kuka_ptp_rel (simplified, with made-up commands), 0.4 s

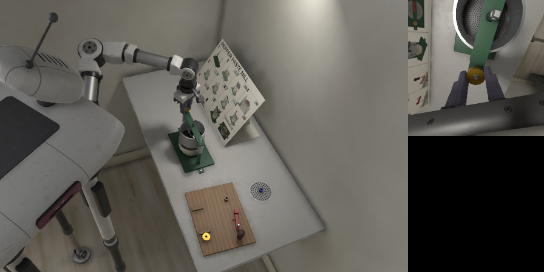R joints -41 111 85 111 69 87 -151, 670 -131 186, 0 1 -100, -99 16 0, 27. Torso joints 586. Camera -199 -634 1304, 56 26 -79, 52 -85 9

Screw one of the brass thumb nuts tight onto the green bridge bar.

PTP_REL {A1 0.20, A2 -0.88, A3 -0.42, A4 -0.21, A5 0.66, A6 0.77, A7 7.22}
GRIP(0.0)
